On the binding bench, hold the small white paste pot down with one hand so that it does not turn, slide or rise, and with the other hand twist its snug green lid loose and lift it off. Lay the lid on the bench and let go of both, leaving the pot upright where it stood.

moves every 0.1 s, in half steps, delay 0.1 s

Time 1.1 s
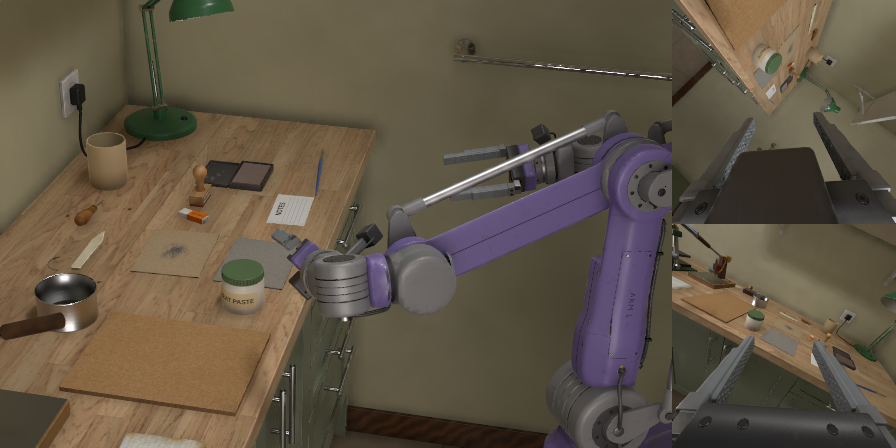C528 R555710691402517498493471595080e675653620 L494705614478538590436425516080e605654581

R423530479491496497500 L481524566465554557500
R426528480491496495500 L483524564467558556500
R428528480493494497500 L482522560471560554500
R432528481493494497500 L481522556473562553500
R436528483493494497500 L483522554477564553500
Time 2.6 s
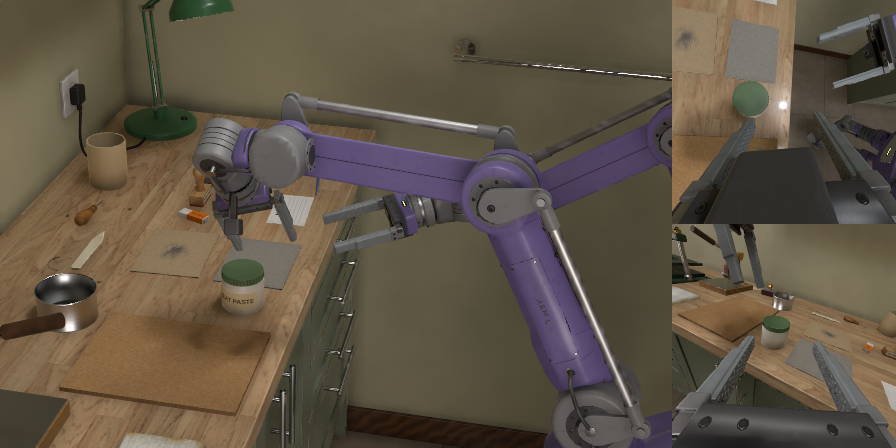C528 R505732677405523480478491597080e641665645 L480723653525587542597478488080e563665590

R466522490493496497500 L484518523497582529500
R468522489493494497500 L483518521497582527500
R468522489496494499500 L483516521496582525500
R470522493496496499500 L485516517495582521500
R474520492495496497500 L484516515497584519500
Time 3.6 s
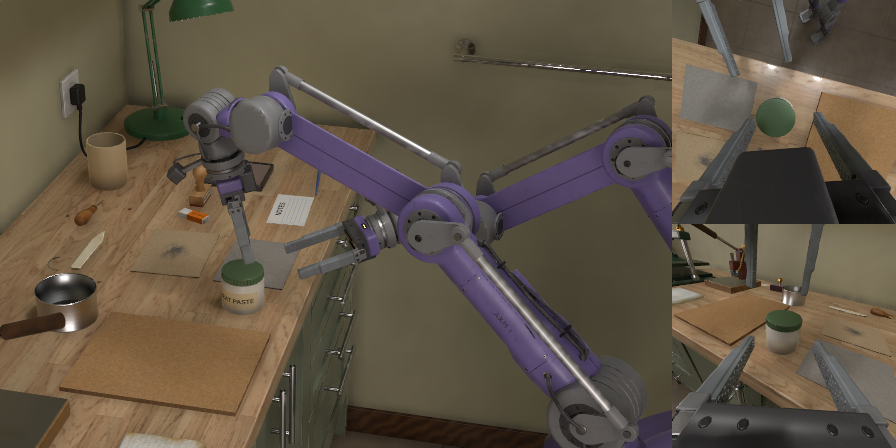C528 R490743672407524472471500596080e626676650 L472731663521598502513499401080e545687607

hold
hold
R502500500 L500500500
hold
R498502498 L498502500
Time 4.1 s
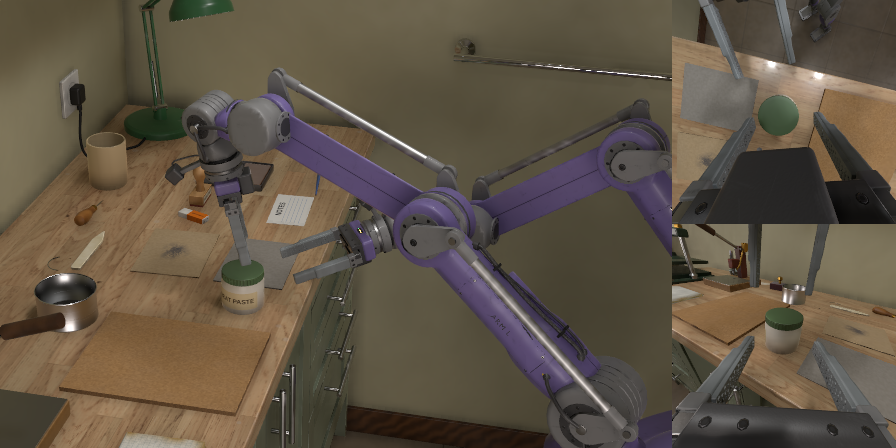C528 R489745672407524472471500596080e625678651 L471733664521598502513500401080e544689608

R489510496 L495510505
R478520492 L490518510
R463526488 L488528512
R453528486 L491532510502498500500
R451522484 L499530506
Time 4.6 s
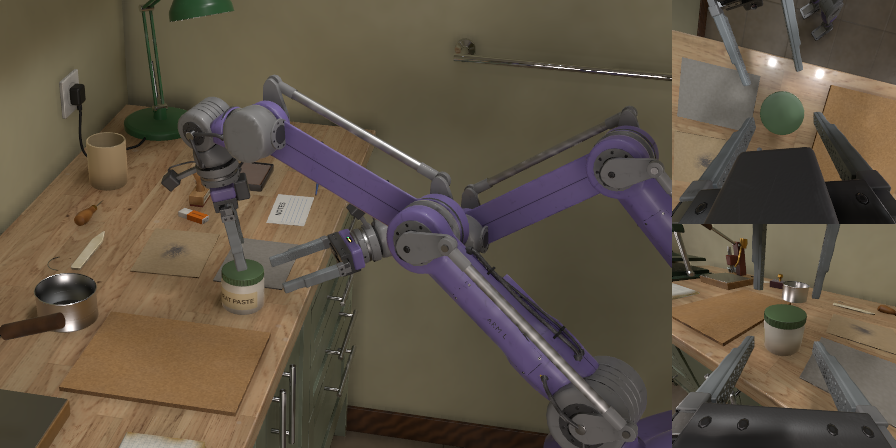C528 R483749670407524472471500596080e621681651 L469737666521598502513500401080e542693610

R455516485 L504526501
R463510488 L504520501
R468508491 L504516501
R472508491 L504514501
R474508490 L504514501
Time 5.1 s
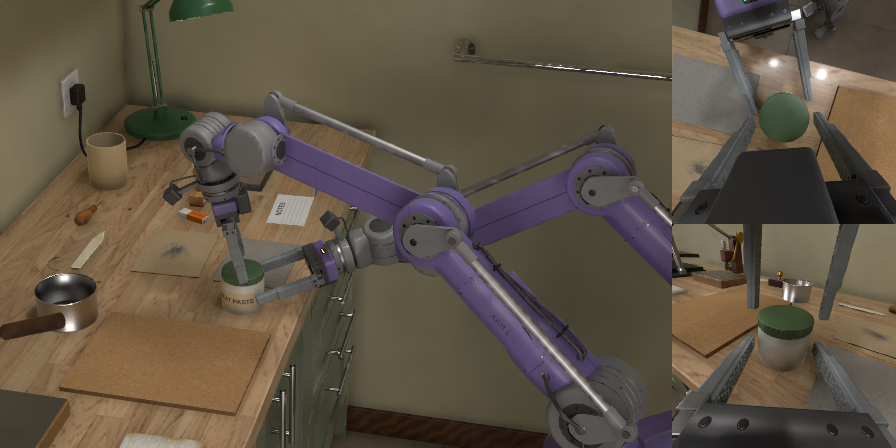C528 R472753667407524472471500596080e614689651 L470743666521598503513501401080e544689609

R476506492 L502512500
R481504495 L502510500
R489502498 L500506500
hold
R500500500
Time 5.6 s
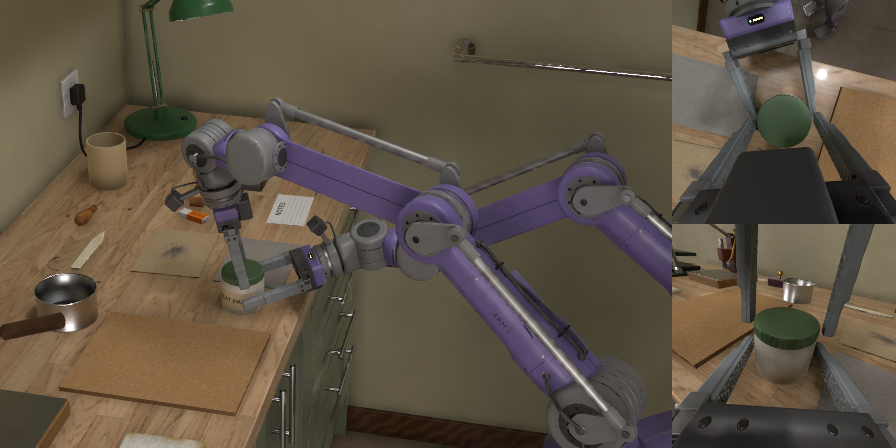C528 R467754665407524472471500596080e610693650 L470746666521598503514501401080e545688609

hold
R500500500500500500460 L500500500500500500460
R500500500500500498460 L500500500500500500460
R500500500500500500460 L502500500500500500460
R500500500500500500460 L502500500500500500490
R500500500500500500490 L500500500500500500490
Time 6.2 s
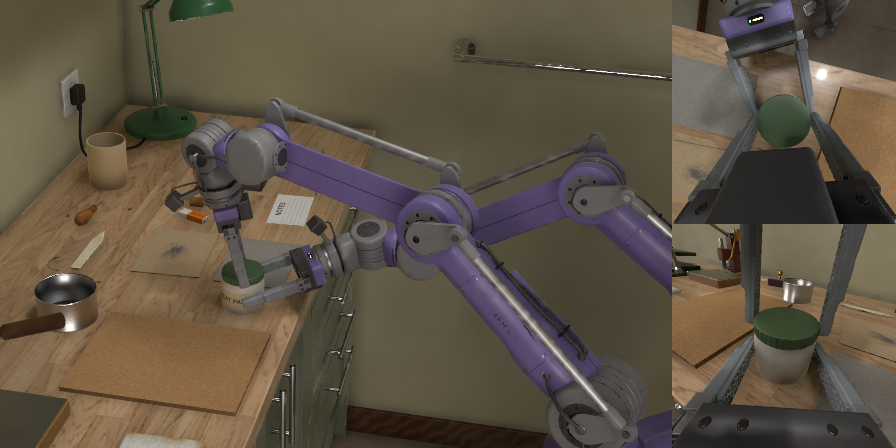C528 R467754665407524472471500596073e610693650 L470746666520598503514501401070e545688609

R500504500500500500490 L500500500500500498490
R498508500500500500490
L500500500500500500500
hold
hold
hold
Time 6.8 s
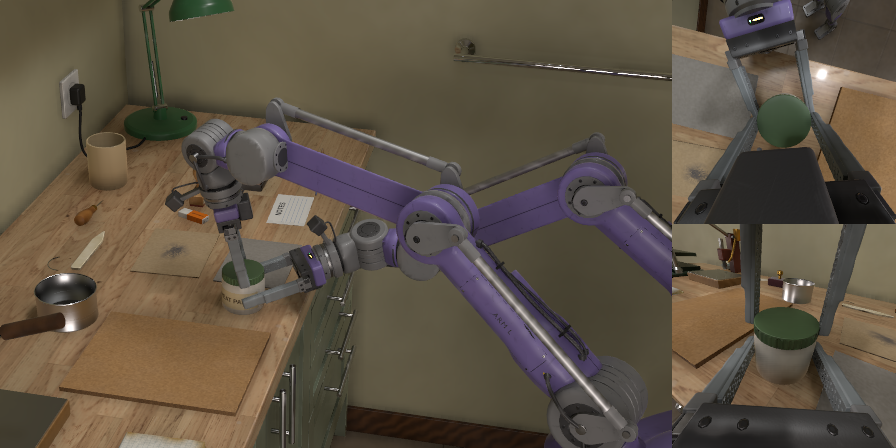C528 R468754665407524472471500596073e610693650 L470746666521598503514501401070e545688609

hold
L500500500500488500500
L500500500500474500500
L498500502500452500500
R496508503500508498500 L498500502500434500500
L496500501500420500500
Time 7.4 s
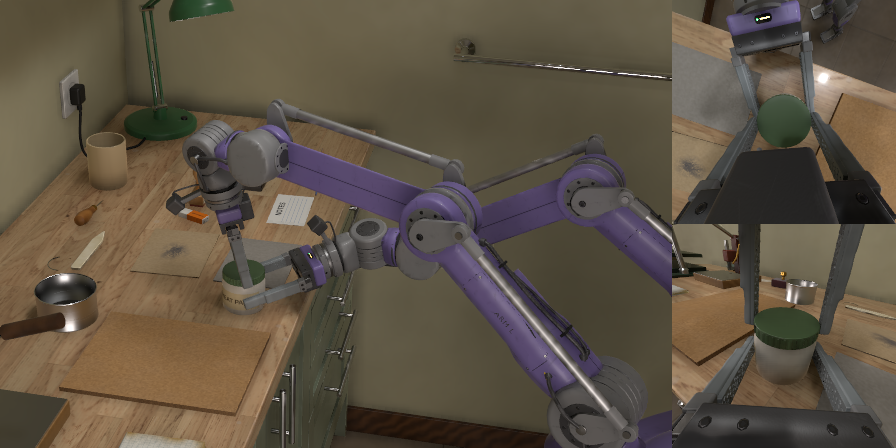C528 R468754665408524469468500595073e610694651 L471746666520598506528501404070e546686607

R498506500500506498490 L496500501500410500500
R498506502500506498490 L496500501498406500500
R498506502500506498490 L496500501498408500500
L498500500500412500500
L498500500500412500500
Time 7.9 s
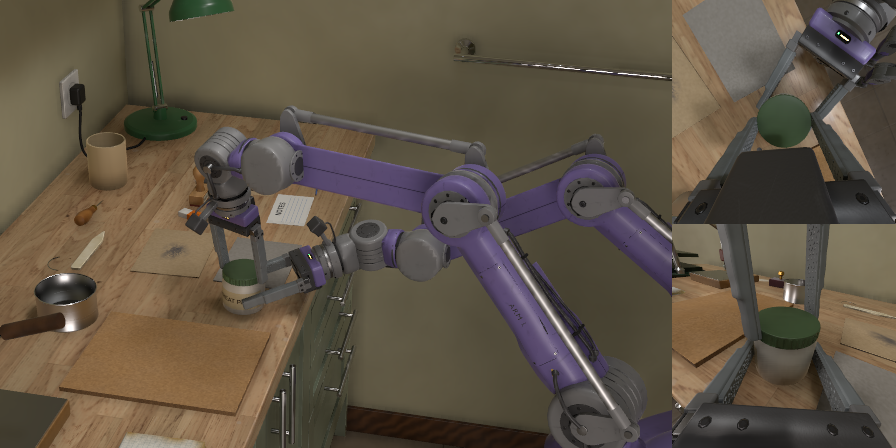C528 R467754665407524471470500595072e610693650 L470746666510598518587500451070e554676602

L498500500498412498500
L498500500500414498500
L498500500500414500500
L498500500500412500500
L498500500500412498500
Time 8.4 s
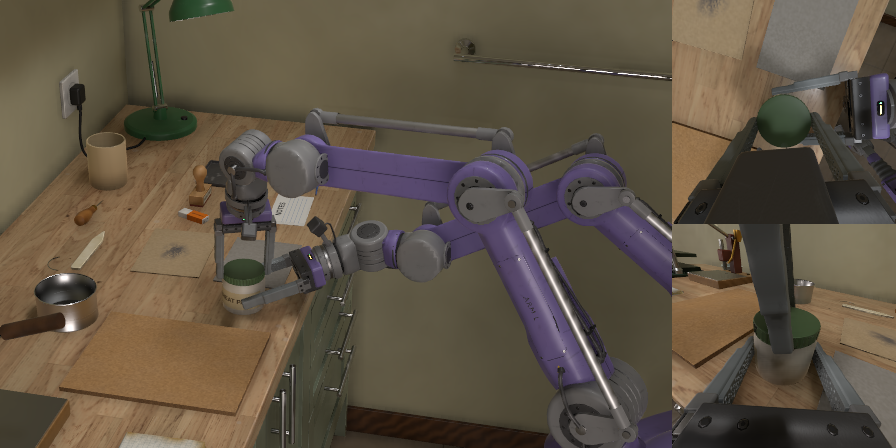C528 R467754665407523472471500596072e610693650 L470745666493598520596501530070e562669599

L498500500500412498500
L500500500500412500500
L500500500500412500500
L500500500500414498500
L498500500500414498500
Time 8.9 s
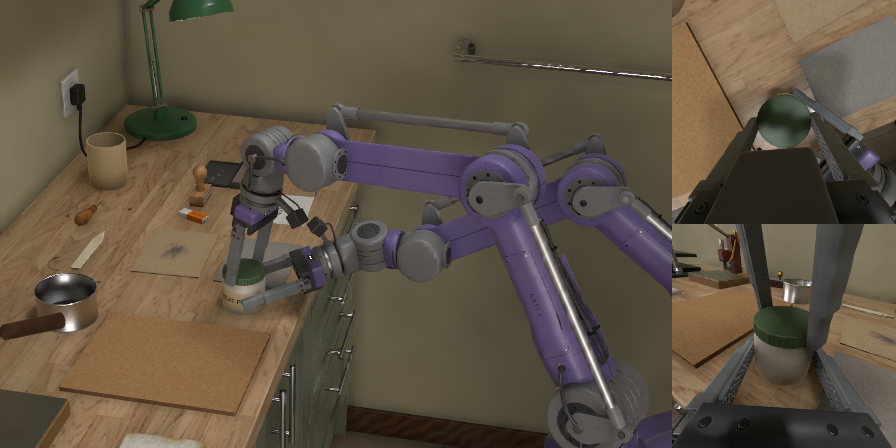C528 R467754665407523471471500596072e610693650 L470745666482598510551501586070e565668600

L498500500500412500500
L500500500500412500500
L500500500500412500500
L500500500500412500500
L498500500500412500500
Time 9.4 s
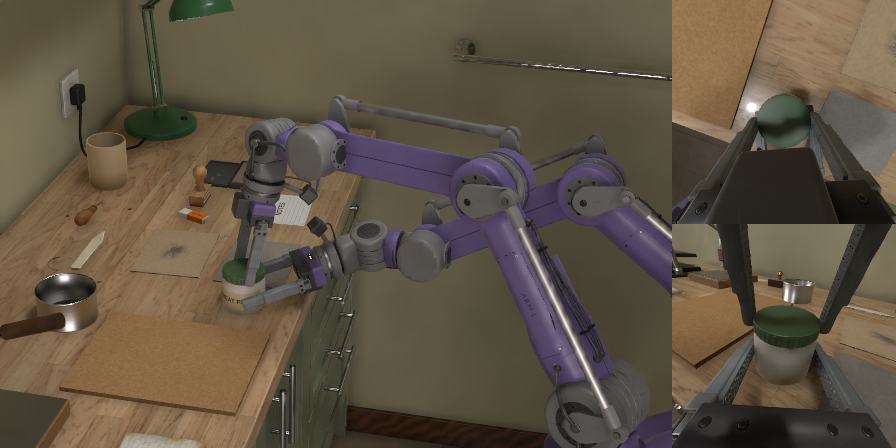C528 R467754665407524471471500596072e610693650 L470745666481598492466501594070e562672605

L498500502500412500500
L498500502500414500500
L500500502500414500500
L500500500500414500500
R500506500 L500500500500416500500
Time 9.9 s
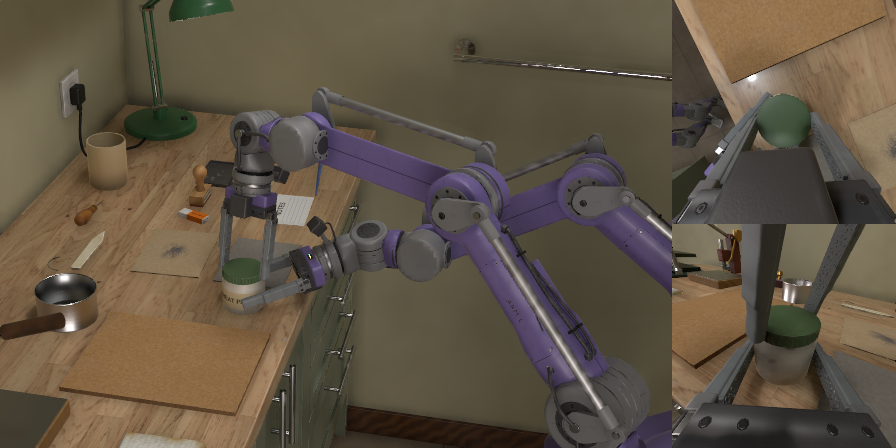C528 R467754665407524472471500596072e610693650 L470745666493598480408501540070e555681612

L498496500500428500500
L498494500500442500500
L500492500500458500500
L500492500500472500500
L500492500500486500500
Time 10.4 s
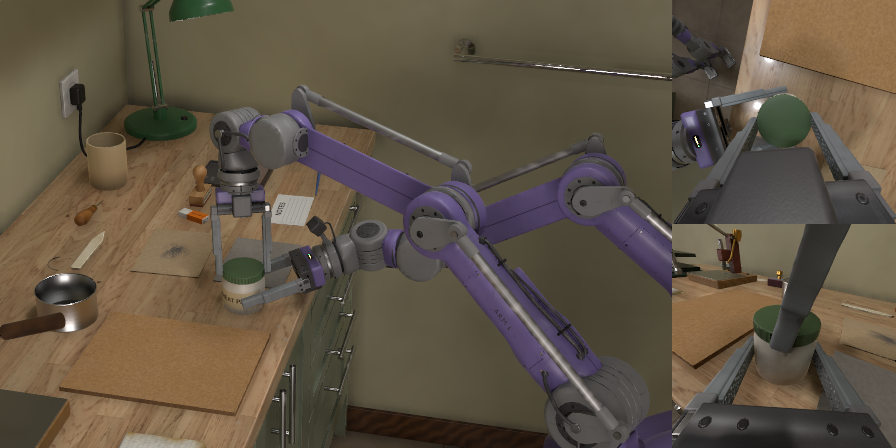C528 R467754665407524472471500596072e610693650 L470745666505598479401501484070e548690615

hold
hold
L500492500500484500500
L500492500500470500500
L500494502500468500500
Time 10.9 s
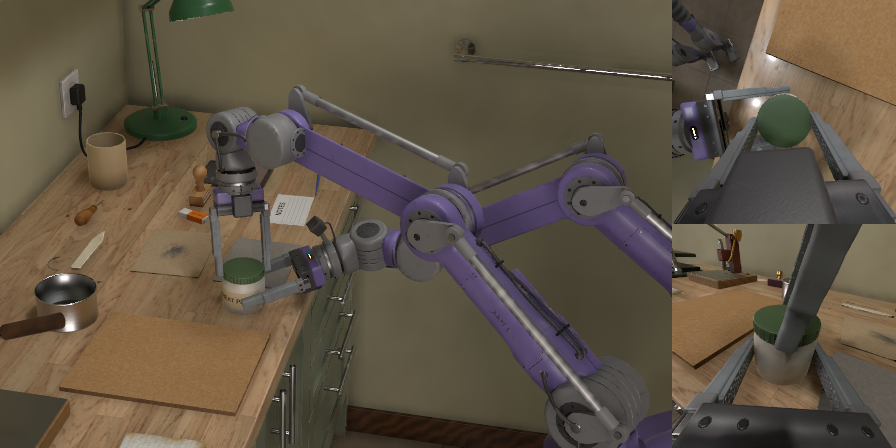C528 R467754665407524472471500596072e610693650 L470745666507598480404501471070e547691615

L498502502500472500500
L498502500500482500500
hold
hold
hold
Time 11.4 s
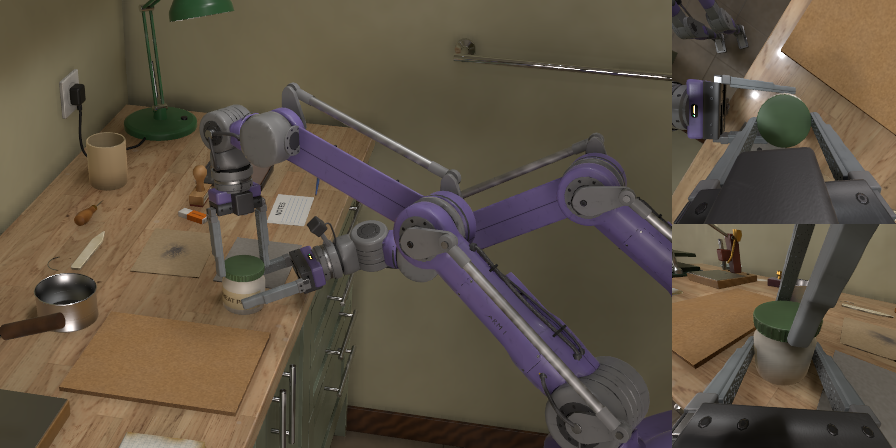C528 R467754665407524472471500596072e610693650 L470744666511598482412501452070e545694615

L500490500500506500500
L498480500500512500500
L496478501500524500500
L492484501500536500500
L488488502500546500500
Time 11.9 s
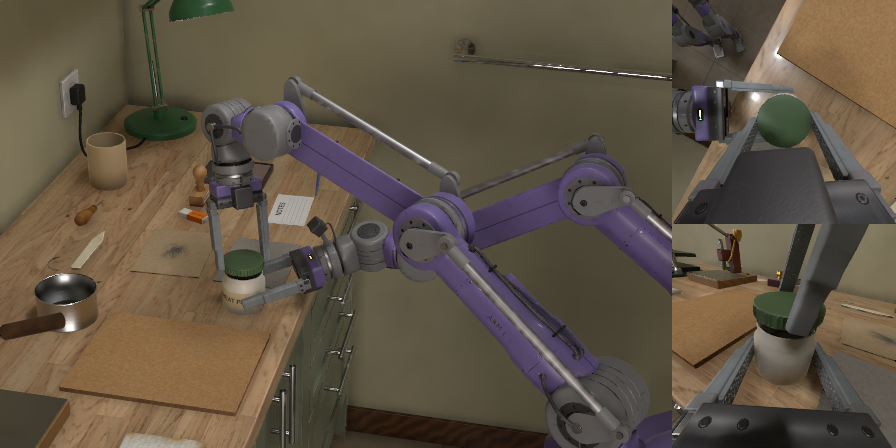C528 R467754665407524472471500596072e610693650 L470740666509598481408501461070e544695616

L484492503500550500500
L480496503500550500500
L478500504500550500500
L476500504500550500500
L476500504500552500500
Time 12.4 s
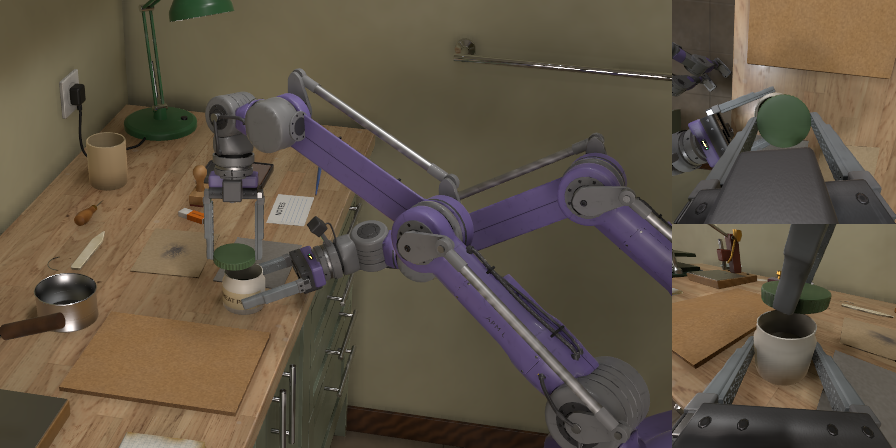C528 R467754665407524472471500596072e610693650 L466738666501598479400501500070e544697617

L474502502500552500500
L474502502500550500500
L472500505500550500500
L474500504500552500500
L474502502500552500500
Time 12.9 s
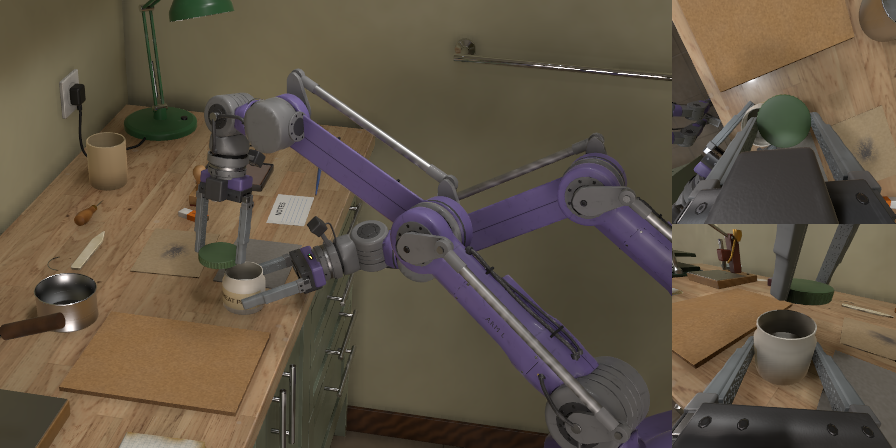C528 R467754665407524472471500596072e610693650 L460738667492598481411501546070e544698617

L474502502502550502500
L472504503502550500500
L474506502500550500500
L474510504500552500500
L474514504500552500500
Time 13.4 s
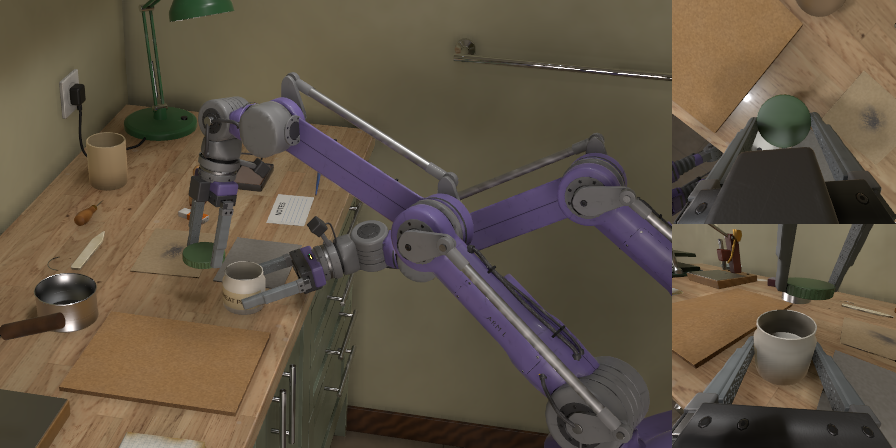C528 R468754665407524472471500596072e610693650 L453739668484598488442501582070e544695615

L474520504500550500500
L476524504500550500500
L478532502500550500500
L480538501500548500500
R498504500 L488548502500540500500
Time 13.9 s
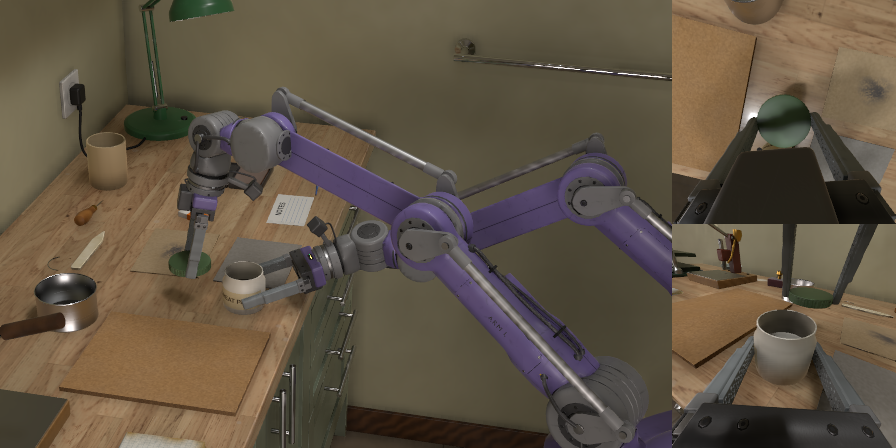C528 R468754665407524472471500596072e610693650 L446745669480598497491501600070e543693612

R498502500 L494552501500528500500
L498544500500514500500
R500502500 L498530500
L500516500
hold
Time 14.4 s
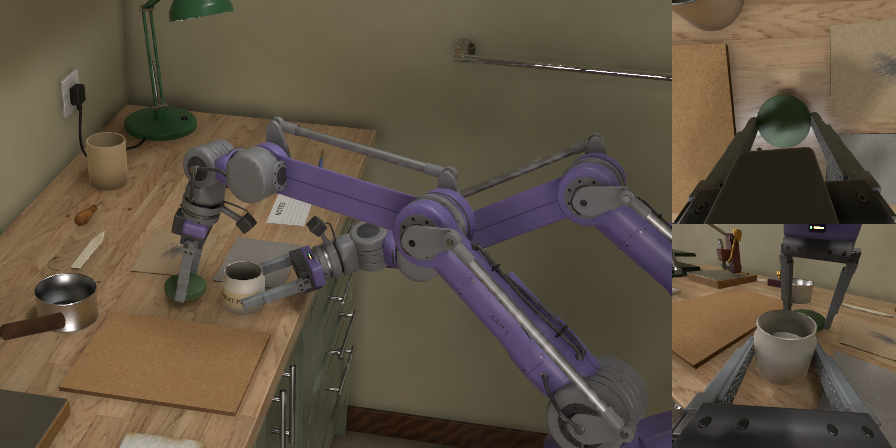C528 R467754665407524472471500596072e610693650 L444755669479598502513501599070e544691611

hold
hold
L500510500
L500520500
L498518500
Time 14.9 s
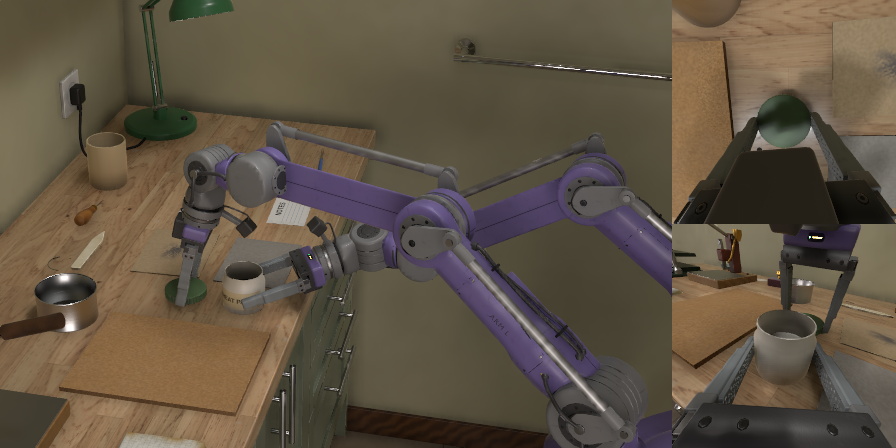C528 R467754665407524472471500596072e610693650 L445758669479598502513501599070e544691611

L498512500
L500506500
hold
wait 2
R500502500500500498510 L500502500500500500510
hold
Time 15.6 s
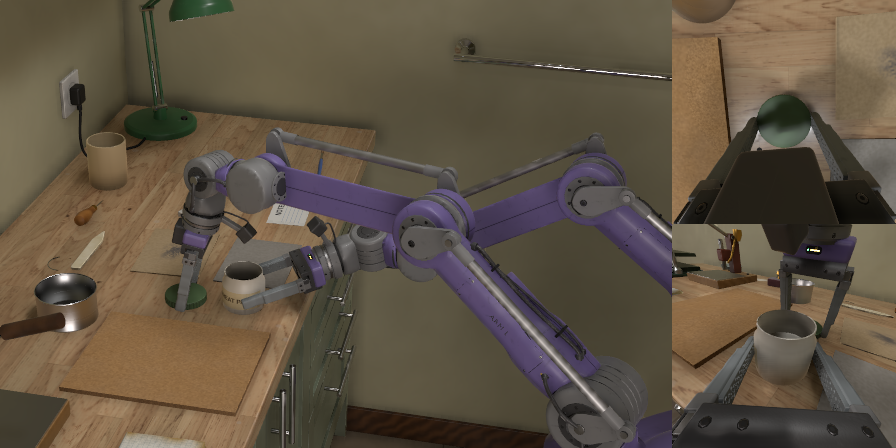C528 R467754665407524472471500596072e610693650 L444760669479598502513501599070e544691611

hold
hold
R507498503 L500492500
R521494506 L500482500
R541488513 L504466497
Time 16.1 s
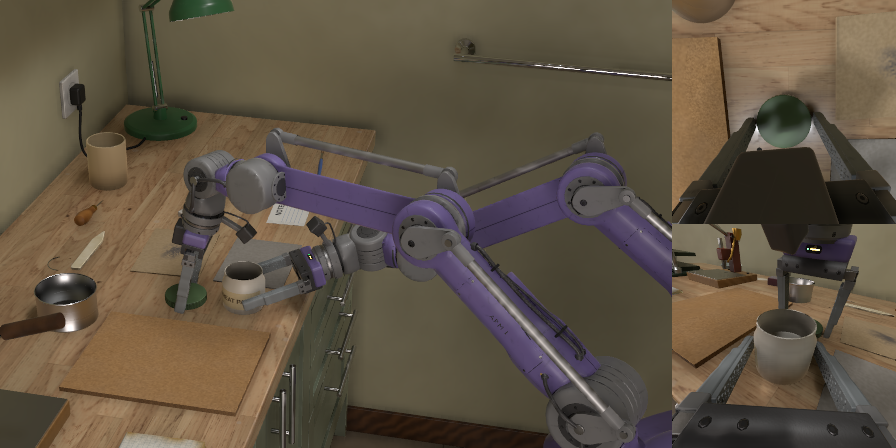C528 R468755665407524472471500596080e610693650 L444760669479598502513501599080e544691611

R558484518 L507452495
R573476522 L512436488
R583466524 L517426479
R581456525 L523422466
R573446522 L528426451
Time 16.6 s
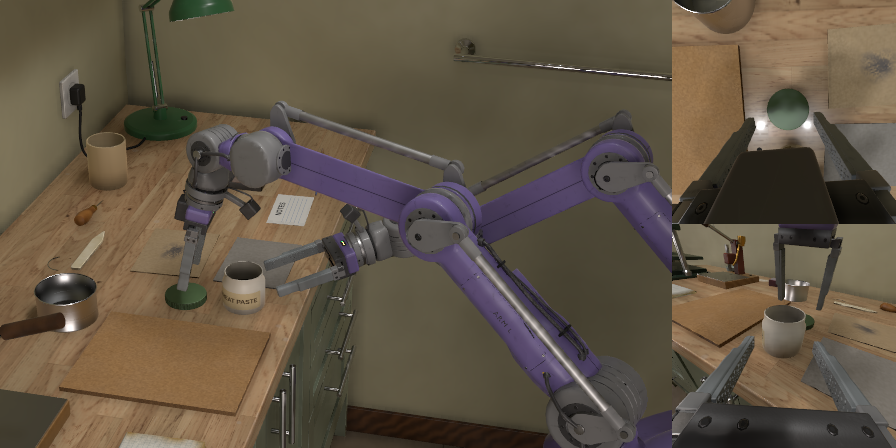C528 R484749670407524472471500596080e621681651 L447746667480598502513501599080e547686609

R556442517 L531438442
R539444512 L527452445
R523456506 L520468454
R511470504 L513480467
R505484503 L507490481
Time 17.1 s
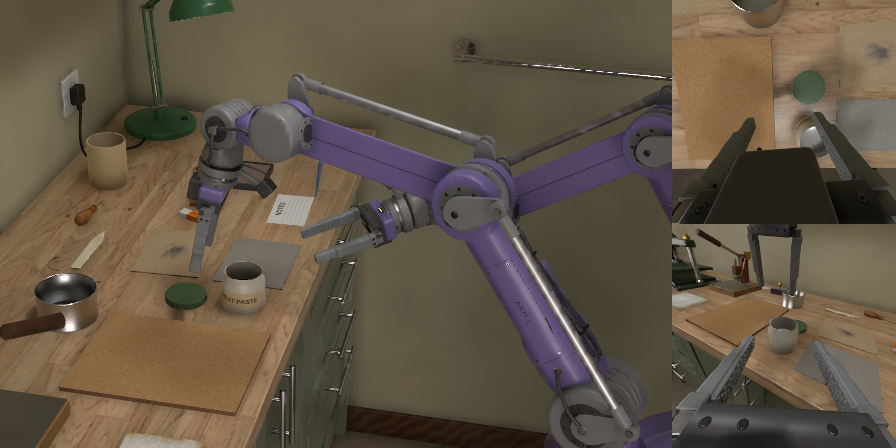C528 R498735674407525472471500596080e634670648 L454730653479598502513501599080e556673600

hold
R500498500
hold
hold
hold
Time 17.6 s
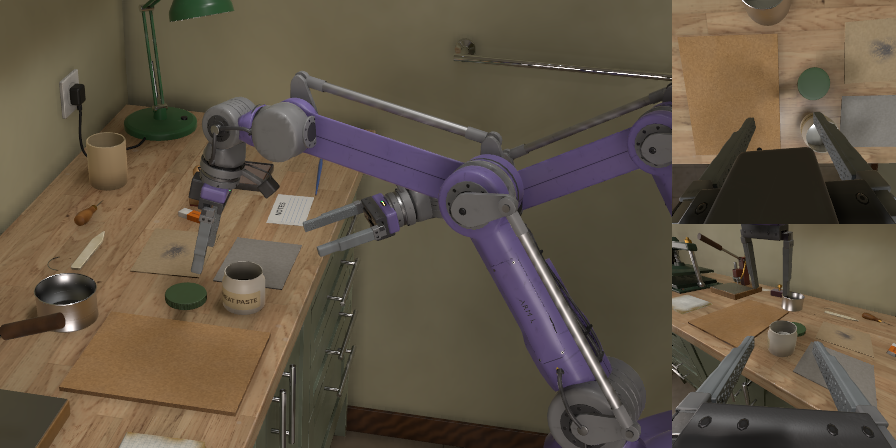C528 R499733675407525472471500596080e635669648 L455729651479598502513501599080e558671599

hold
hold
hold
hold
hold
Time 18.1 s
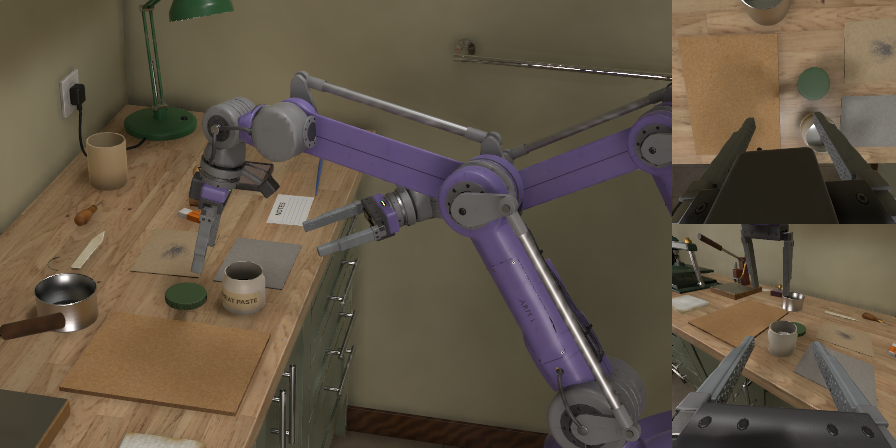C528 R499733675407524472471500596080e635669648 L455729651479598502513501599080e558671599

done
